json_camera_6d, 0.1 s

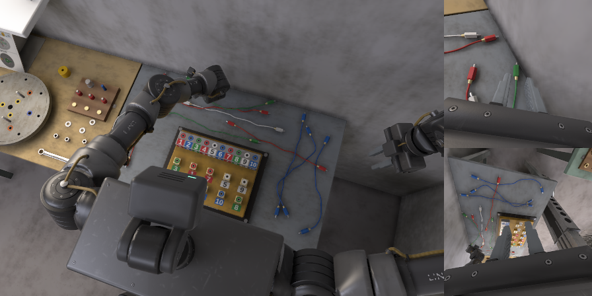R 403 31 845, -27 32 91, 11 95 -30, 26. L -115 -278 1332, -40 -36 84, 82 -56 14, 26. Base. Camera 1238, -4 -30 -95
{"right": {"position": [0.403, 0.031, 0.845], "rotation": [0.956, -0.021, 0.292, 0.114, 0.946, -0.305], "gripper": 0.026}, "left": {"position": [-0.115, -0.278, 1.332], "rotation": [-0.420, -0.746, -0.517, 0.816, -0.559, 0.144], "gripper": 0.026}, "base": [0.000, 0.000, 0.000]}

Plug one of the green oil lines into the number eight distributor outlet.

{"right": {"position": [0.403, 0.031, 0.845], "rotation": [0.956, -0.021, 0.291, 0.114, 0.946, -0.304], "gripper": 0.026}, "left": {"position": [-0.119, -0.281, 1.336], "rotation": [-0.420, -0.746, -0.517, 0.816, -0.559, 0.144], "gripper": 0.026}, "base": [0.000, 0.000, 0.000]}
